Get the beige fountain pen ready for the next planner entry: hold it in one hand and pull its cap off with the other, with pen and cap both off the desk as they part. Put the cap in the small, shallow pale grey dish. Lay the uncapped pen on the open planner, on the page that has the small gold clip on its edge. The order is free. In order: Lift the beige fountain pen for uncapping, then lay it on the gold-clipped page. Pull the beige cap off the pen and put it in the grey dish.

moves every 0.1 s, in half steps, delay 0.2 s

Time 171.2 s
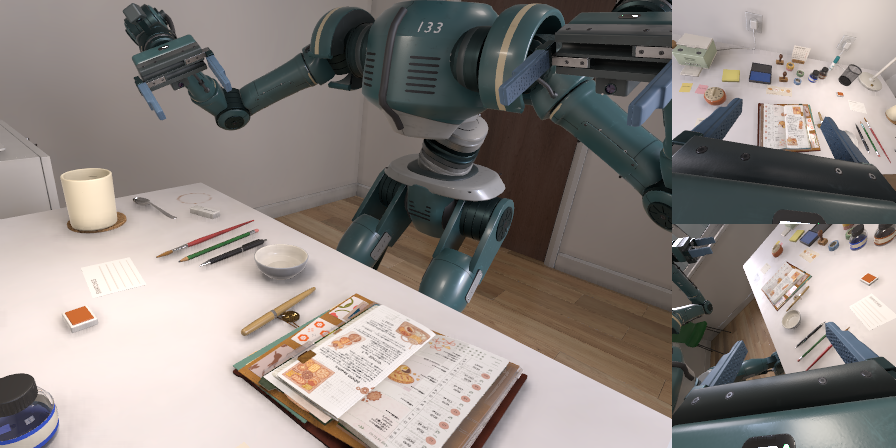C523 R441523436557550434418538458110e435540527 L551508350431550448440500580110e628542395

hold
R503500492502502499500 L493504503
R509502481506506498490 L480512509502498499490
R520504461511512495500 L455526517505496496500
R528506444518520492480 L429540528508494492489
R527510442522522490500 L420546532509492490500
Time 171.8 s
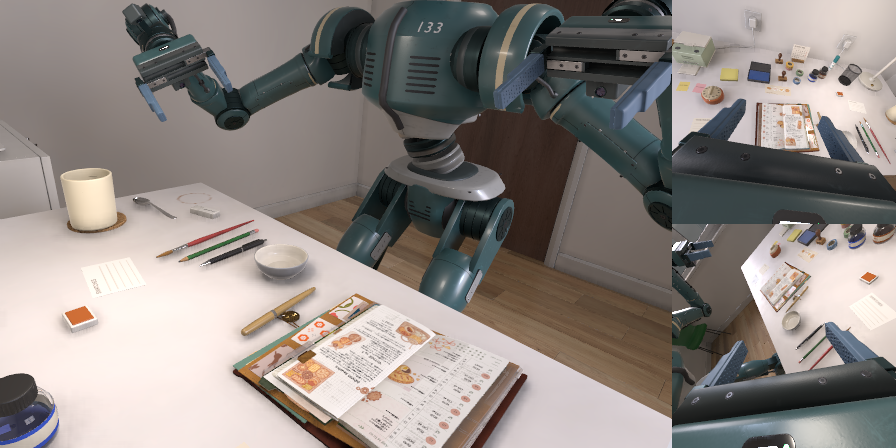C523 R444524430554552434416543465096e435540524 L544511353433553448438499579096e628541394

R521510454519520489500 L430542530509492490500
R517510464516518491500 L441538525509494492500
R515508469515516494490 L449534522508494494491e499402461
R511506476511514495500 L461530515508494494500e486428467
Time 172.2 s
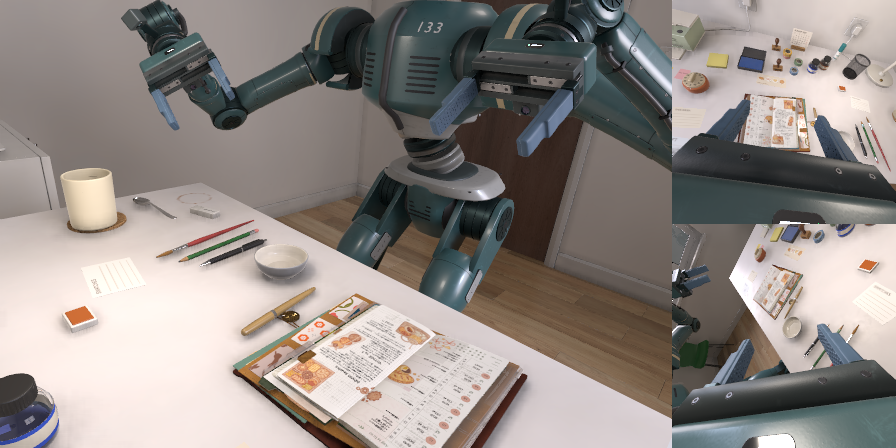C523 R448526421549557434416551482089e435538517 L531519358439560448435499576090e630525385

R509506481509512496500 L470526511507494495500e464484472
R508508483509510496500 L468524512507494495500e443532470
R510506483509510496500 L467524514506496493500
R509508481511512495490 L463526516506496493490
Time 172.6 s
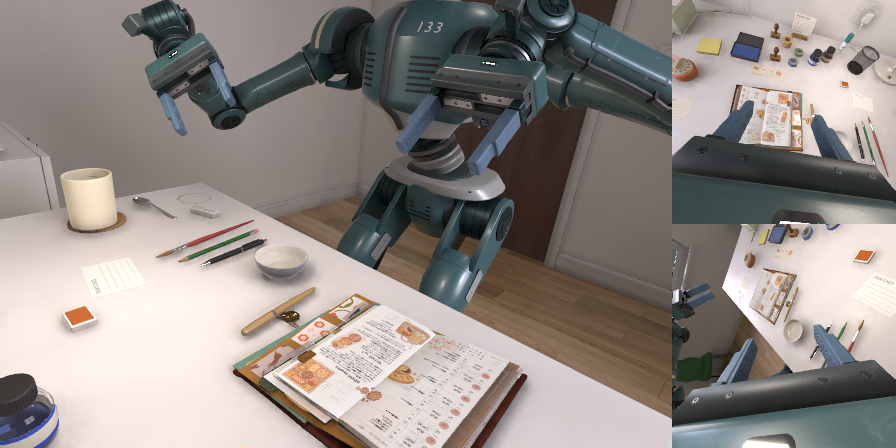C523 R450527417545561435417555494079e435537513 L524525361444564448431498572081e623519379

R514510472516516491500 L448542520509492492500
R516518462521522489489 L429560528514488487489
R520522456524526490500 L418570533514488483500e369548485
R520524456526528489489 L419572535514488483490e387512486
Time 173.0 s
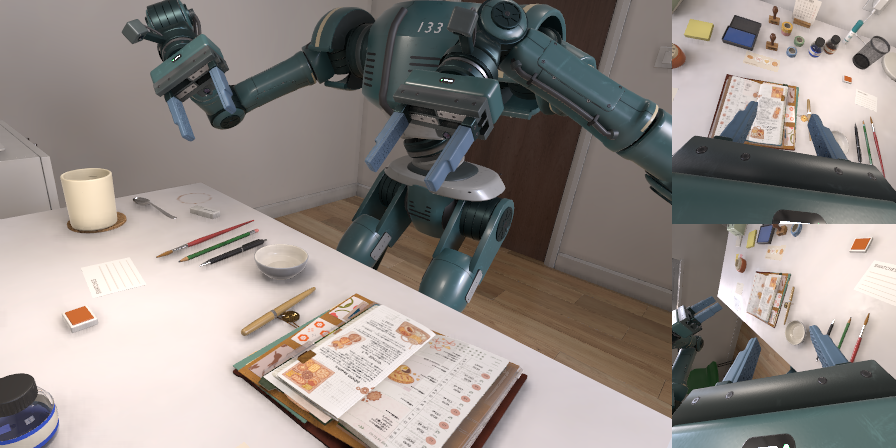C523 R453530411542566437420560509060e435536507 L513533365451572450427498568062e603532374

R522524456526528489500 L423574533513488486500e408492488
R522528456525528487488 L426576530512488488493e418488492
R522530456525528487500 L433572527511490491500e427502503
R523534453526526489493 L443562525509494492500e438508507
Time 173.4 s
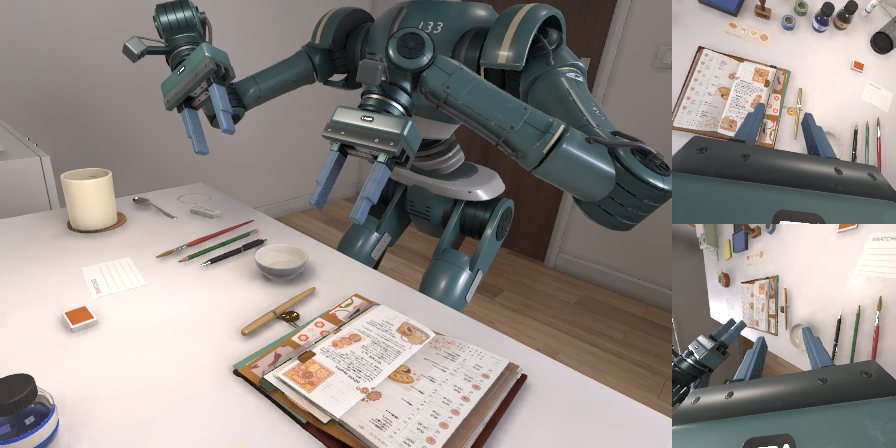C523 R457535402535574442430562536041e437534497 L496549371464581454421500561046e582532371

R523534453522524490500 L460546517507496495500e459508507
R522536456518520492500 L476526510
R516528467513514494500 L489512505
R512520477507510497500 L497506503
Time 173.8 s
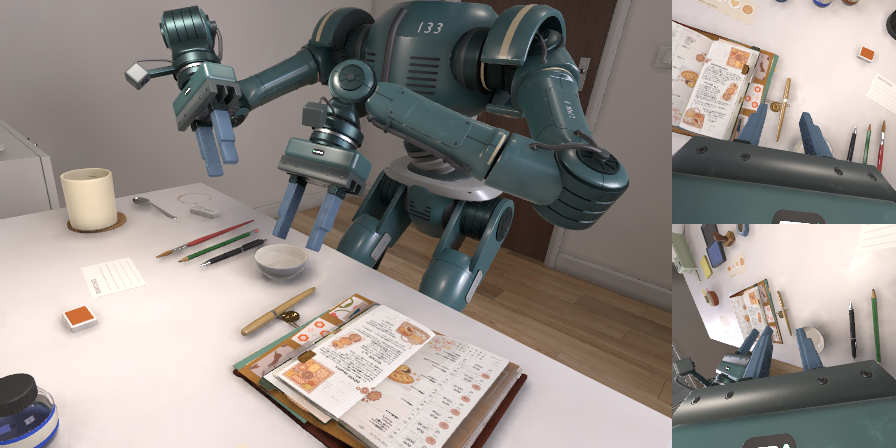C523 R463543391532580450444559558034e442533487 L487558375469584456419500558046e572534373

R504508489
R502502495 L500500500
hold
hold
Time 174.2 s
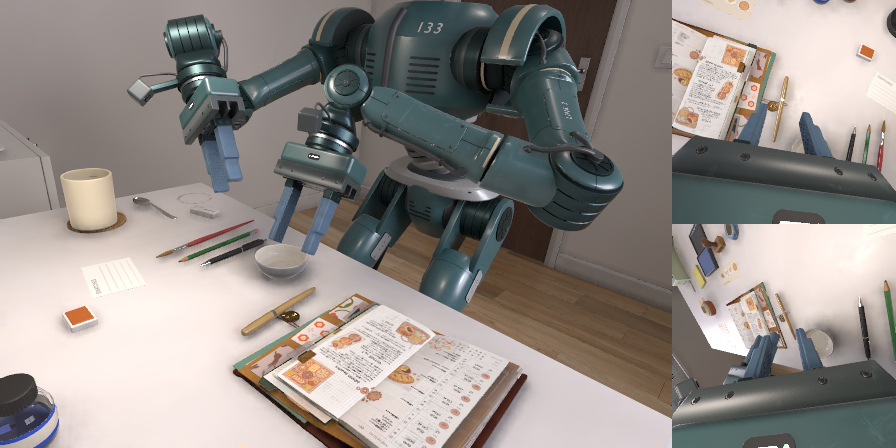C523 R464545389531581450446558561034e444532484 L487559375469584456419500558046e571534373

L504528505500500500488
L506558508500500500481
L508586509
L508592508
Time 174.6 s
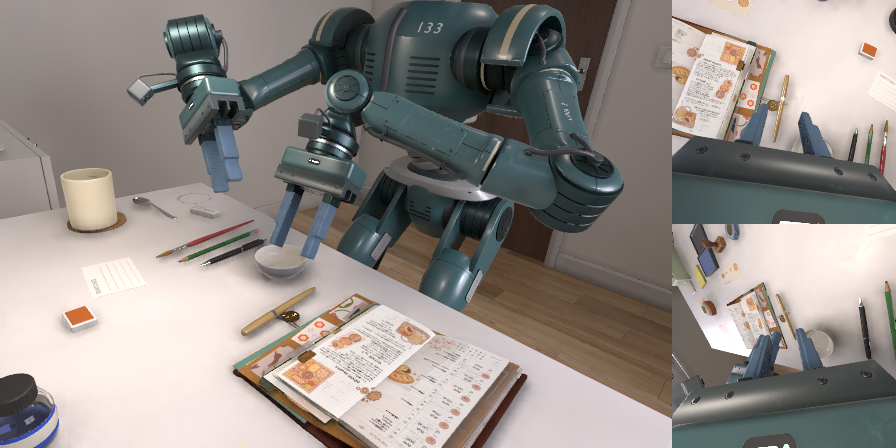C523 R464545389531581450446558561034e444532484 L487565376469584456419500558034e573536374

L507572506
L504542505
L501520502
L500512500
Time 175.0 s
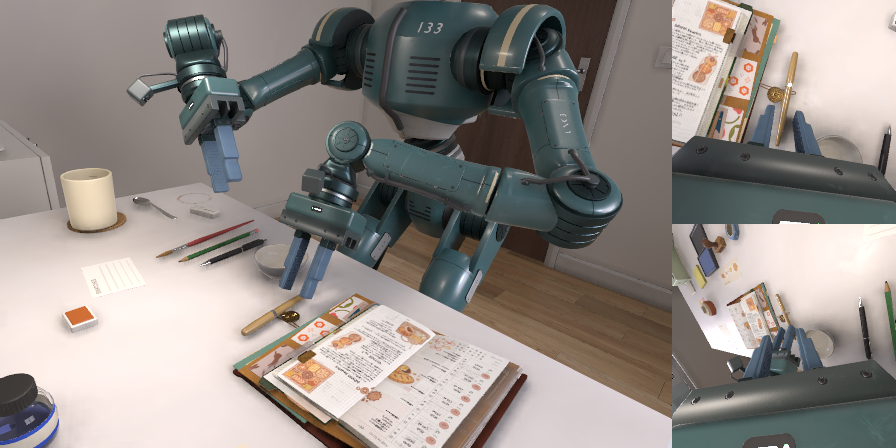C523 R464545389531581450446558561034e444532484 L488579377469584456419500558027e576542376

hold
hold
hold
L500500500502500499473
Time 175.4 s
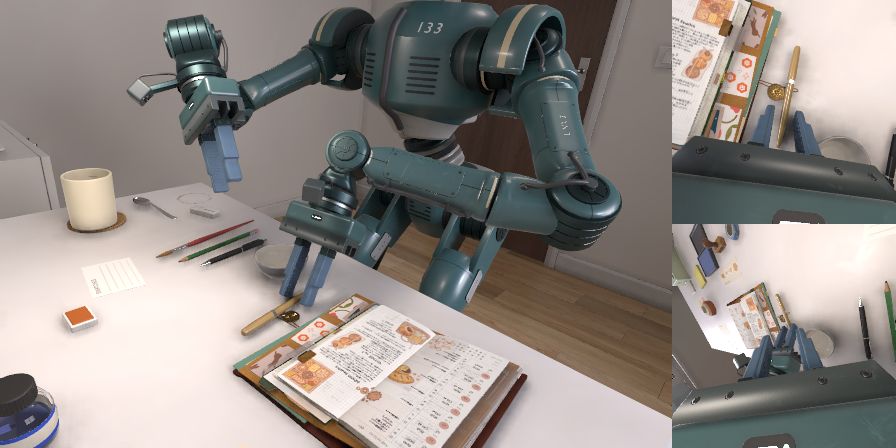C523 R464545389531581450446558561034e444532484 L488581377469584456419500558027e577542377

hold
hold
hold
hold
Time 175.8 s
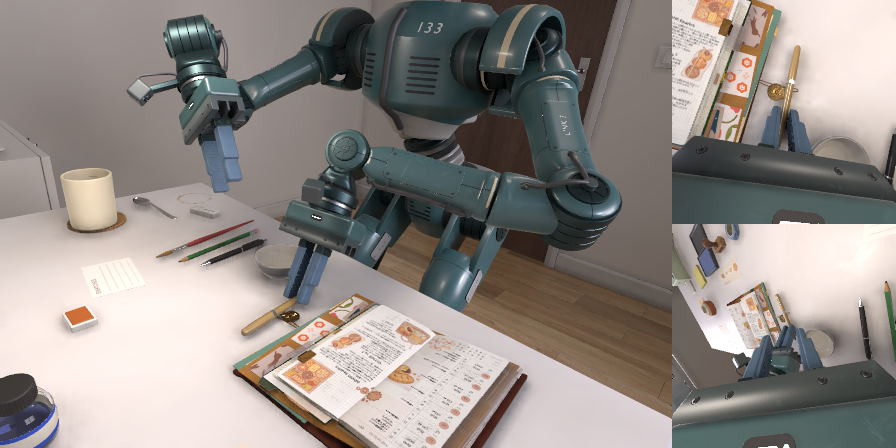C523 R464545389531581450446558561034e444532484 L488581377469585457419500558009e576542377

hold
L501492502500500500497
L501480502
L499464503503498503500
L499452503514496507507
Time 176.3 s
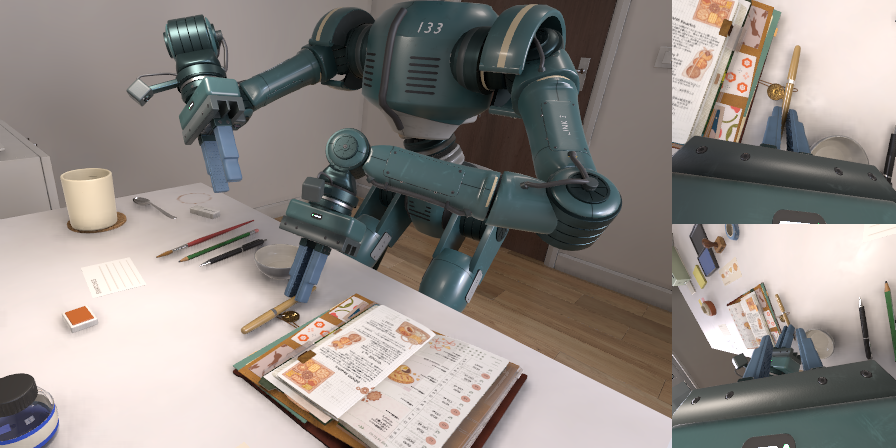C523 R464545389531581450446558561034e444532484 L488579377469585457419500558009e576542376

L500448504524494511500
L501454506530494513500
L498462510531494515500
L498466512531494517500
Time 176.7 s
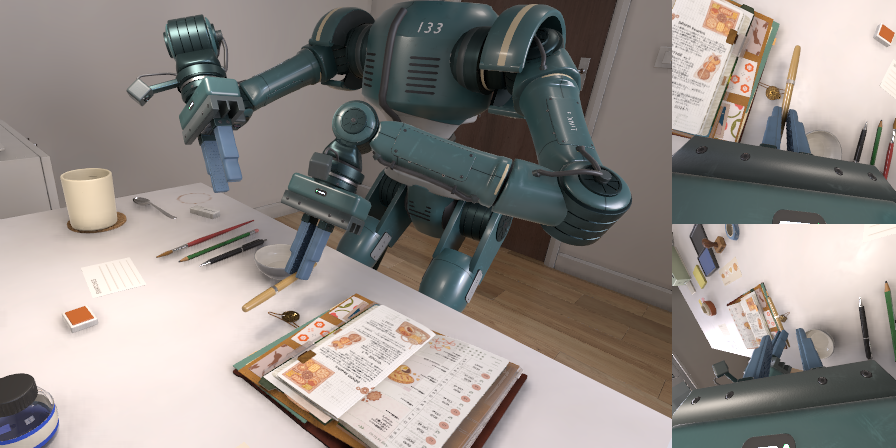C523 R464545389531581450446558561034e444532484 L488569378464588468417486554009e578539375

R503504497 L499468513531492517500
R507510491 L500468515531492515500
R515520478502500499500 L497470519531494515500
R523530462 L497472523531494515500
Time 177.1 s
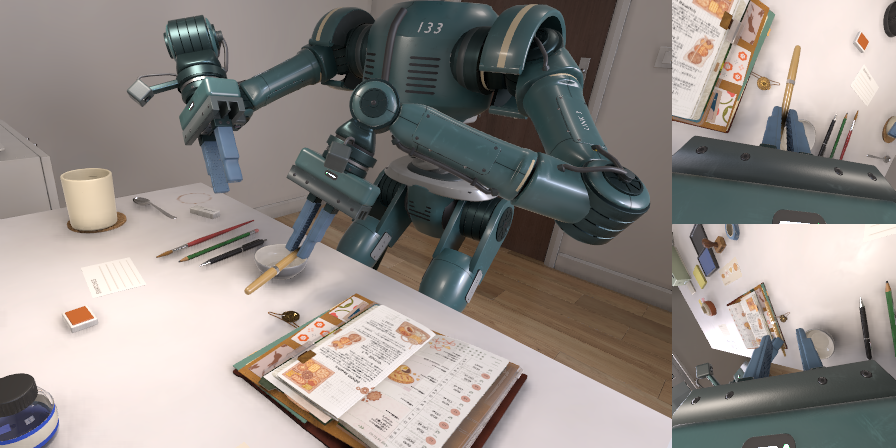C523 R464546388531581450446558561034e444533484 L488562381455588486418465545009e583539374

R530536454 L498474527531494515500
R527536456 L498478531528494514500
R521528467 L497482529523494512500
R513516479 L497490523516496506500
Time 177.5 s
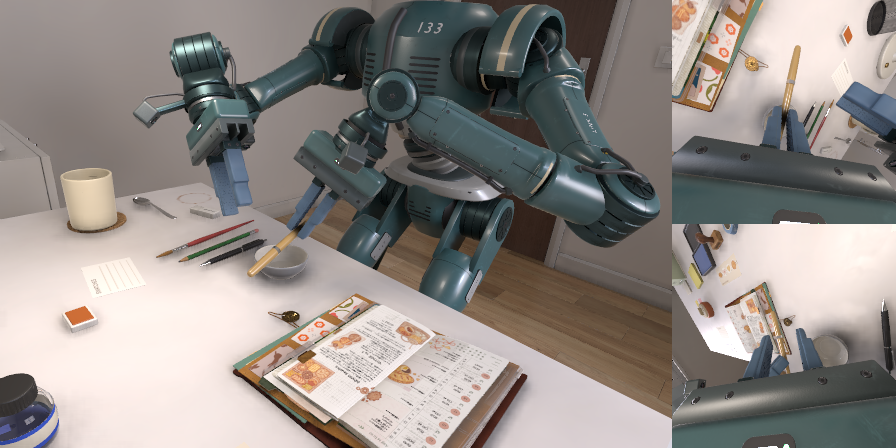C523 R470553380531581451446558562034e449533477 L488557386445584502421448532009e587540375

R508508488 L500494515508498503500
R504504494 L499498509505500502500
R501502497
hold
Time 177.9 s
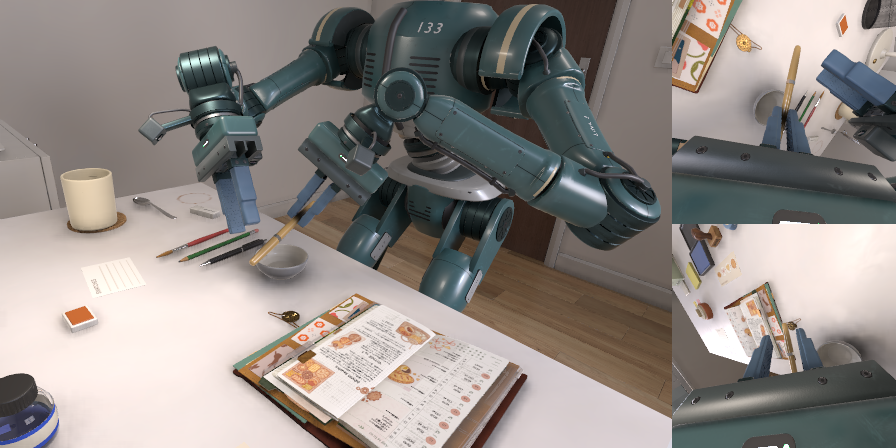C523 R472555377531581451446558562034e452533475 L488555390442581508423442526009e588541376

L500500500
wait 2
R510516498500500500496
R522532495500500500487
R524534494
